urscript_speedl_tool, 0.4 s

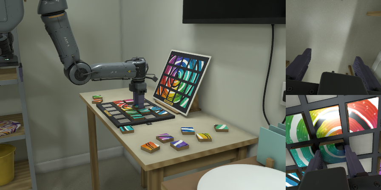R -25 413 1319, 0 100 0, -42 0 91, 49. L -671 279 1329, 0 100 0, 91 0 42, 94. Base. Camera 1246, 0 26 96, 100 1 0

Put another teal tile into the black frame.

speedl(in_tool([0.000, 0.000, 0.013, 0.00, 0.00, 0.00]), a=5) # right
rq_move(138) # right
speedl(in_tool([0.000, 0.000, 0.000, 0.00, 0.00, 0.00]), a=5) # left
rq_move(0) # left
set_base([0.000, 0.000, 0.000])
